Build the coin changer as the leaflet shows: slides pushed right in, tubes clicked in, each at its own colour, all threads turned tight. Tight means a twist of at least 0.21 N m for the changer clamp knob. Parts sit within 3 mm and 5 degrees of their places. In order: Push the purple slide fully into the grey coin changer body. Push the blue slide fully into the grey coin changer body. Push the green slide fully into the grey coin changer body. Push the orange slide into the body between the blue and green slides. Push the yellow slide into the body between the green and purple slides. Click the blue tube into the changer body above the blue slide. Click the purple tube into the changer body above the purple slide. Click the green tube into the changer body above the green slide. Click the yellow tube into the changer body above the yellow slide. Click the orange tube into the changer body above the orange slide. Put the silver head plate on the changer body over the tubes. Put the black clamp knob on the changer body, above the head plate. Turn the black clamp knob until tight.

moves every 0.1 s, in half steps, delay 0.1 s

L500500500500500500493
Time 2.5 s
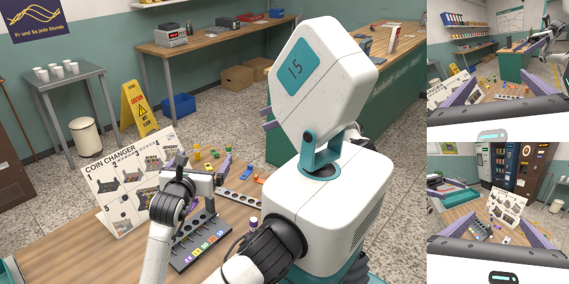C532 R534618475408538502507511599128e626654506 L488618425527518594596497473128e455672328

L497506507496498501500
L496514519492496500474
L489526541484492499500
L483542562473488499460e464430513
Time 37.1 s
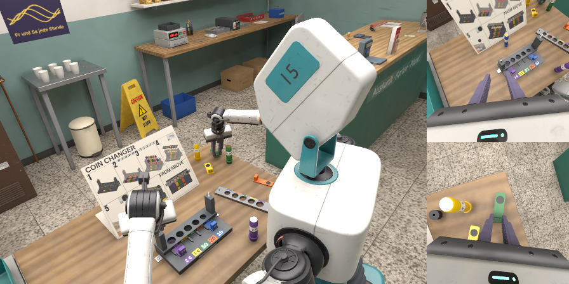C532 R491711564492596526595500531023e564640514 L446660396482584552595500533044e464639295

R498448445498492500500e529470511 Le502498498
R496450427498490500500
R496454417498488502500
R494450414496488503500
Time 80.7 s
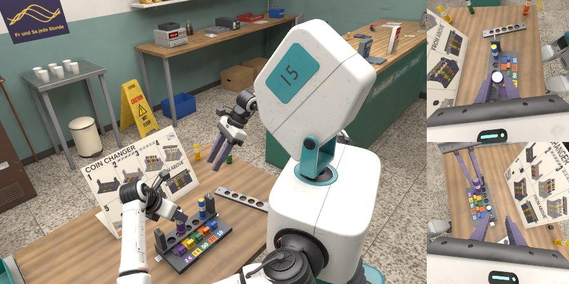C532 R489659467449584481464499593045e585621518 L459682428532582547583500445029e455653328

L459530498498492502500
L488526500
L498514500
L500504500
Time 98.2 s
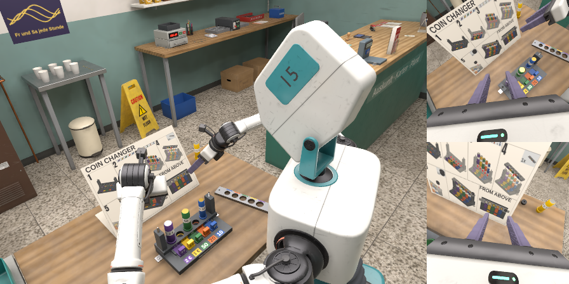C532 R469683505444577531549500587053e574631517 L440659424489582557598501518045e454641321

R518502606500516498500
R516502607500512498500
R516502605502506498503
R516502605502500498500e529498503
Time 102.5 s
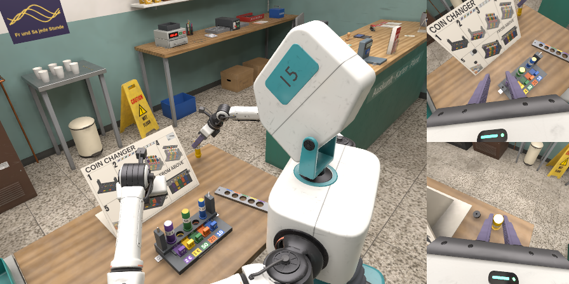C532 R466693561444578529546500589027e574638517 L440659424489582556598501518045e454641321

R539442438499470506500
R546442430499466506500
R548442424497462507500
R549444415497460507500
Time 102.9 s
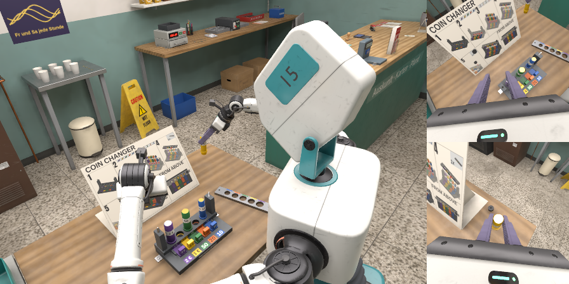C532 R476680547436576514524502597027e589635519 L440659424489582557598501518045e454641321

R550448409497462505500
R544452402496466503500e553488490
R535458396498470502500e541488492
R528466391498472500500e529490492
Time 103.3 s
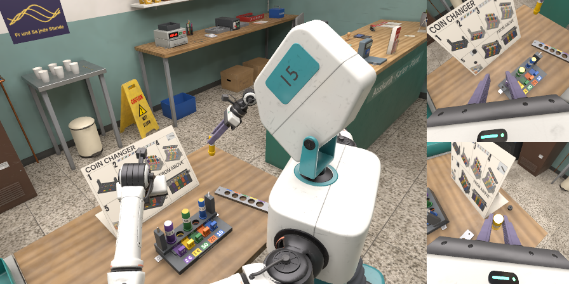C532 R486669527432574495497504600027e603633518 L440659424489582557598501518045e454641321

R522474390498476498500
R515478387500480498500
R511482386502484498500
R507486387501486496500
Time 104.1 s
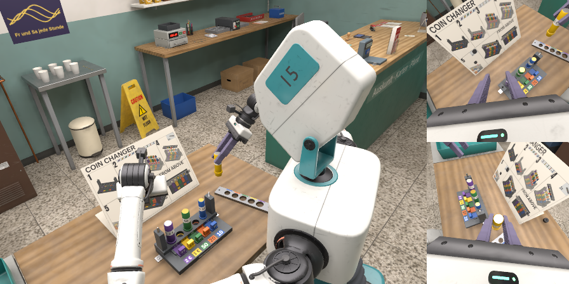C532 R492662478439577481474503596027e602630518 L440659424489582556598501518045e454641321

R493500391501494496500
R491502390501494496500
R489504390503494495500
R486504393503494495500
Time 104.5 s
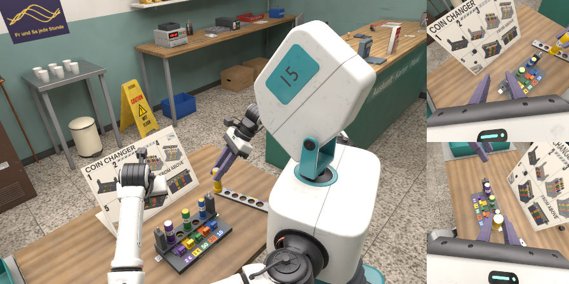C532 R490663453443580480470502595027e585625518 L440659424489582556598501518045e454641321

R482506394503492495500e388466467
R474510395503490495500e388470458
R464514399502488498500e395480451
R449524414502480500500
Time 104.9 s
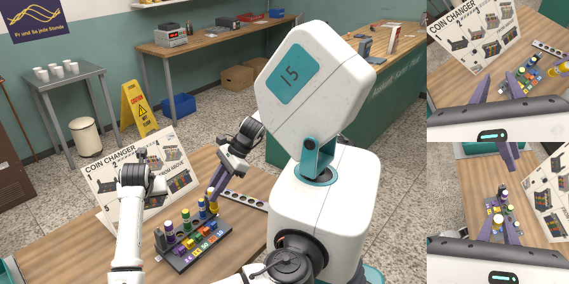C532 R486665430447583480464500593027e560618511 L440659424489582556598501518045e454641321

R433532439500474502500
R424538484497470505500
R419540526495470507500
R425542547493474507500
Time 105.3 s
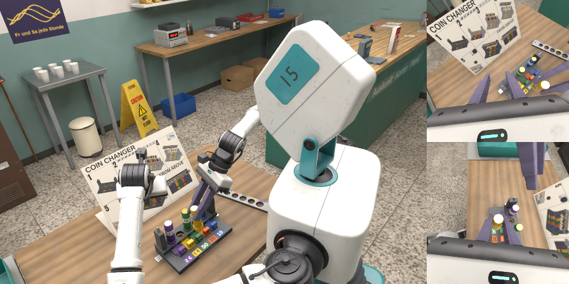C532 R468674421452581467443500583027e545625504 L440659424489582556598501518045e454641321

R434540547495476507500
R445538541497480505500
R457538533497486505500
R477536521499492504500
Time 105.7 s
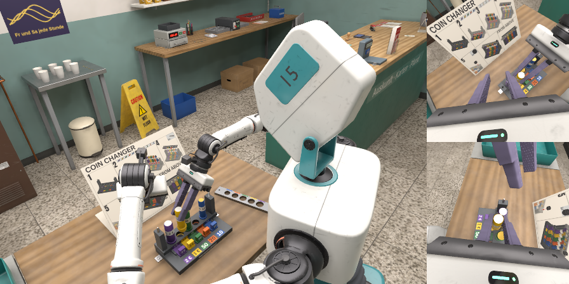C532 R457683428455579458432501573027e545634504 L440659424489582556598501518045e454641321

R492528510
R498514502500500500500
hold
hold
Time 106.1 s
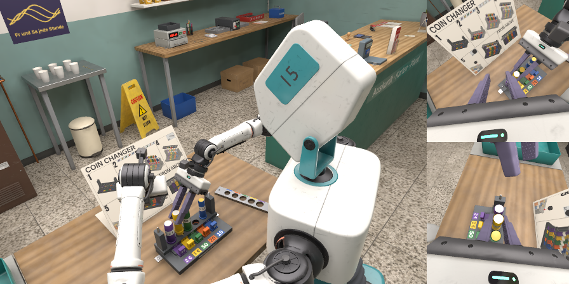C532 R455688430455578457430500572027e545638504 L440659424489582556598501518045e454641321

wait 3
R500502502498500502500
R500504502
R502508500
R500508498
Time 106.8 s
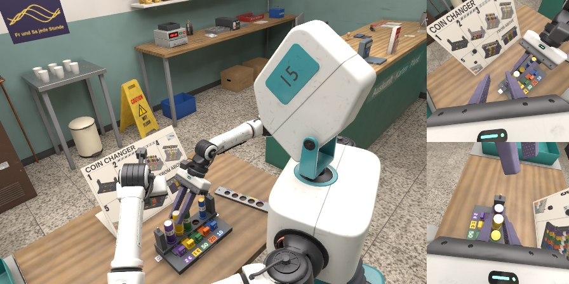C532 R455689430454577456430500572027e546639505 L440659424489582556598501518045e454641321

R500510500
R500510500
R502510500
R502510500
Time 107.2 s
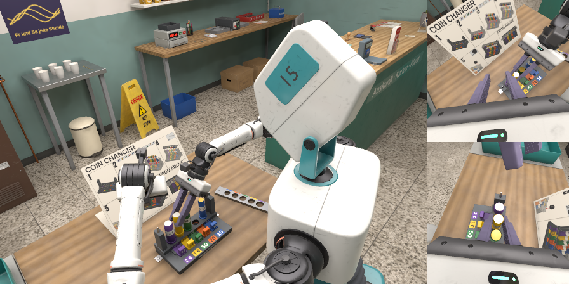C532 R455691430454577456430500572027e546640504 L440659424489582556598501518045e454641321

R500510502
R500510502
R500510500
R500514500
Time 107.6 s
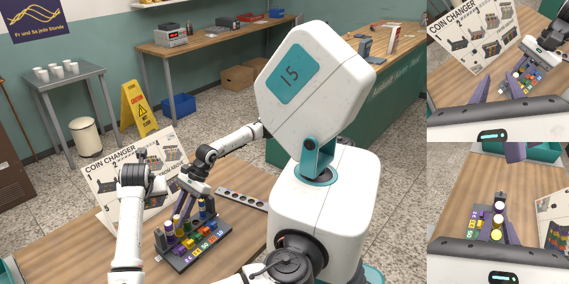C532 R455693430454577456430500572027e546641504 L440659424489582556598501518045e454641321

R500520500e500502500
R500524500
R500530500
R500534500
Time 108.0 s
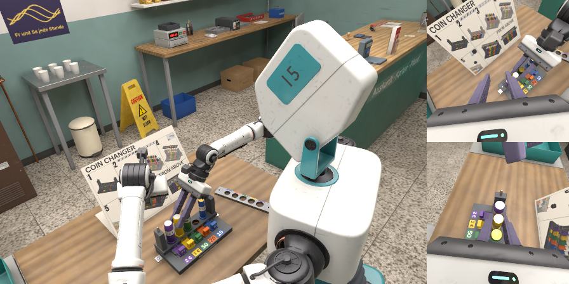C532 R455693430454577456430500572027e546641505 L441659424489582557598501518045e454641321

R500540500
R500544500
R500548502
R500552502
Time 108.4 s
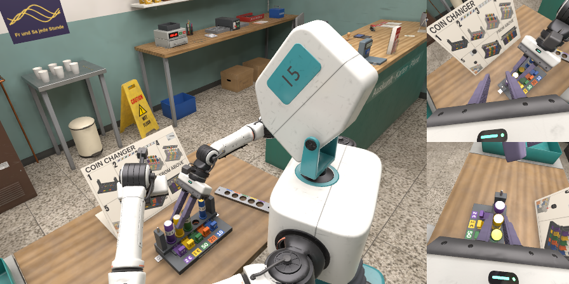C532 R455693430454576455430499572027e546641505 L441658424489582557598501518045e454641321

R498502502502500498500
hold
hold
hold
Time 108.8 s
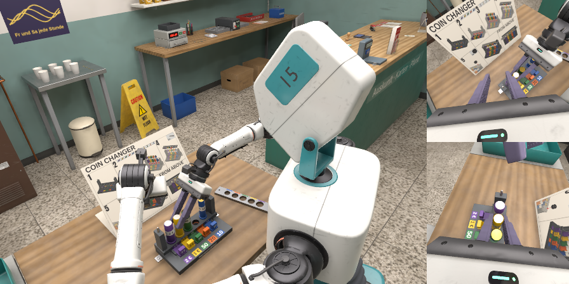C532 R455693430453576455430500571027e547642505 L440659424489582556598501518045e454641321

hold
hold
R500498502503500495500
R500496502
hold
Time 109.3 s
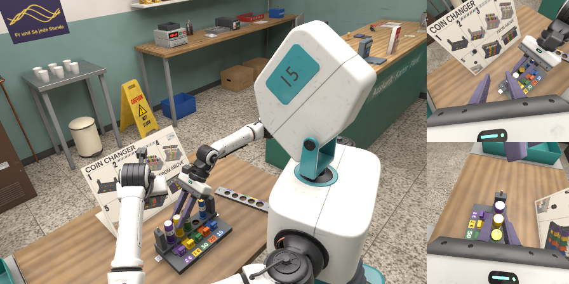C532 R455693430454576455430500571027e547642505 L440659424489582557598501518045e454641321

hold
hold
R500498500500500500500
hold
hold
hold
R500500500500500500510
R500500500500500500508
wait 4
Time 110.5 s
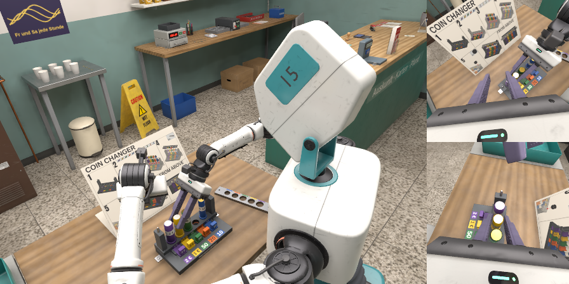C532 R455693430454576455430500571035e547641505 L440659424489582556598501518045e454641321

R502496500502500498500
R502482500
R501462506502504498500
R506446521503512495500
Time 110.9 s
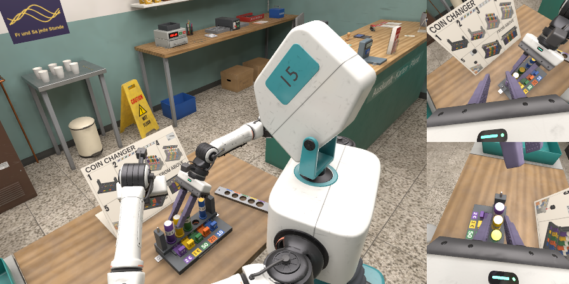C532 R455690430454577456430500572035e546640505 L440659424489582556598501518045e454641321

R512440542503522493505
R517440570502534491500
R526446591504544489509
R529448596504548491500
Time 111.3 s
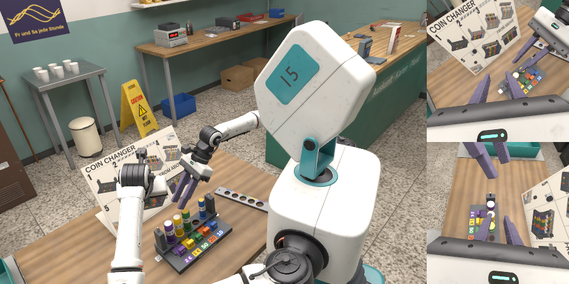C532 R458677442450581467447502585036e550632508 L440659424489582557598501518045e454641321

R529450596503550495500
R533452598504552497500e552458517
R536452595504550499500
R535454589504548501500 L500500500
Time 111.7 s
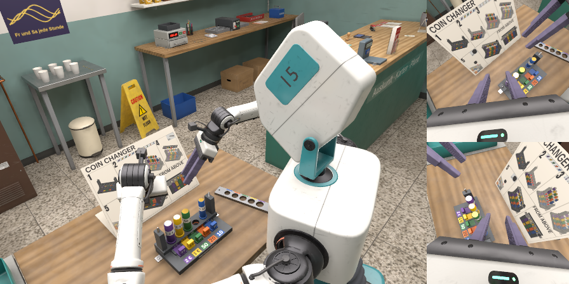C532 R465666464445583490483500599044e562623512 L440659424489582557598501518045e454641321

R533462575502540502500
R524474552502528500500
R514486530502516500500
R504494511500508500500
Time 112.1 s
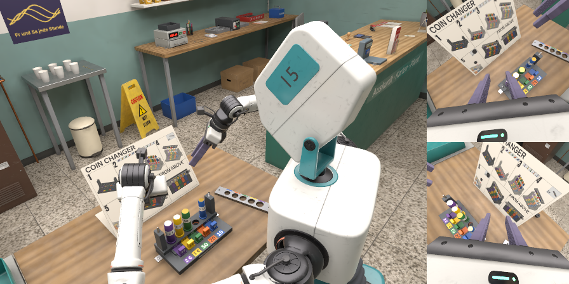C532 R471658478443582506510499600044e570618515 L440659424489582557598501518045e454641321

R501500504500502500500
hold
hold
B499500499
B496500493
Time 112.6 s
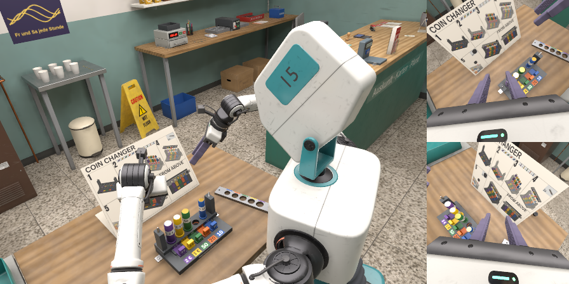C532 R471658479443582508511499599044e571618515 L440659424489582556598501518045e454641321

B491500483
B485500473
L502498502 B479501464
R502498500 B474501456
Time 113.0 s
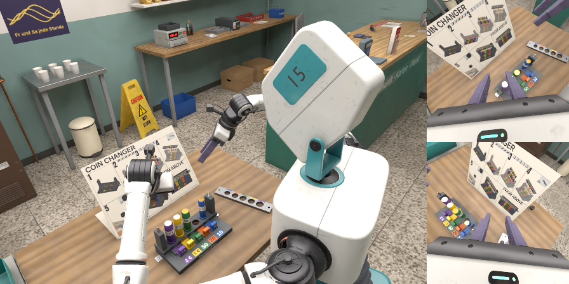C532 R481658483444582511517499598044e580618513 L447659429493582557599501512045e454641325

R502498500 B470501448
L502500500 B466502441
R502500502 L502500502 B463503434
B460503429
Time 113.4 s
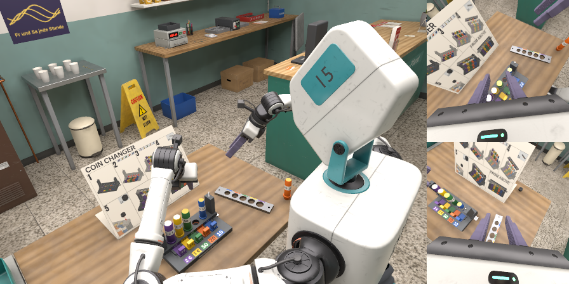C532 R511658488446582520534499594044e611618502 L468659442502582557600501495045e457641337

R502500500 B458503426
B456503424
B456503422
B456503421
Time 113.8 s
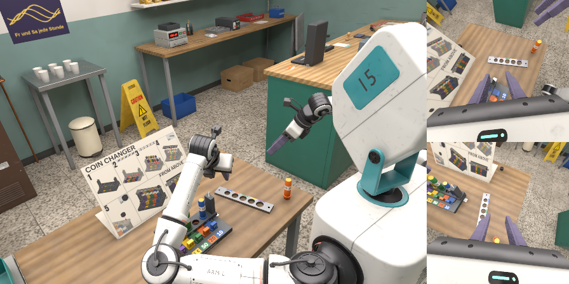C532 R552658488452582532554499584044e653618478 L500659452515582555596501472045e464641353

B456503422
B457503424
B459503428
B462503433
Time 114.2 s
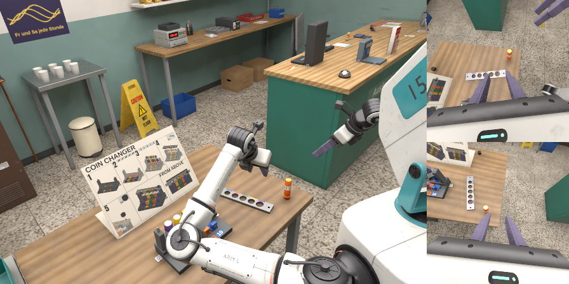C532 R594658477461582543573499568044e689618444 L534659455528582550587501450045e476641367

B465502438
B469502444
B473501452
L498500500 B477501461
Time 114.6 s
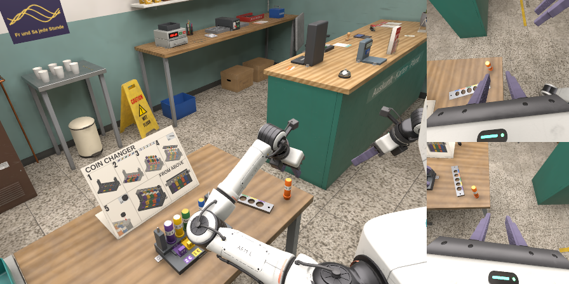C532 R623658462470582549584499554044e711618410 L560659452537582544576501435045e487641376

R496500503 B482500470
L498500500 B488500479
B494500488
R498502500 L496502501 B500500495
